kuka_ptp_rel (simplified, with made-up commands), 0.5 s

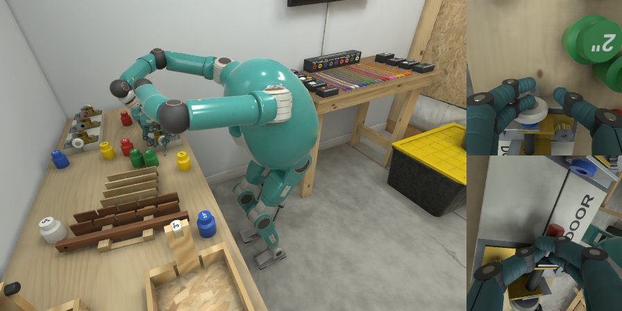R joints 117 63 -89 93 -57 95 31, 448 -169 925, -42 3 -91, -84 -39 38, 0, tips 0 -7 144, 12 -1 141, -12 12 147. L joints 119 32 -75 91 -83 91 83, 459 -55 924, 0 0 -100, 100 -4 0, 20, tips 0 19 146, 12 -18 147, -12 -18 147. Torso joints 404. Base. Camera 467 879 1443, -27 -77 -57, -92 38 -7

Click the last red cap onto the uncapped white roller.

R: PTP_REL {A1 0.48, A2 0.10, A3 0.16, A4 -0.31, A5 0.22, A6 0.75, A7 0.01}
R: GRIP(1.4)
R: SET_thumb({thumb_x 0.0, thumb_y -3.8, thumb_z 1.6})
R: SET_index({index_x 0.0, index_y 2.1, index_z 0.7})
R: SET_middle({middle_x 0.0, middle_y 1.6, middle_z 1.6})
L: PTP_REL {A1 -0.17, A2 0.64, A3 0.04, A4 0.54, A5 0.00, A6 -0.01, A7 -0.12}
L: GRIP(19.7)
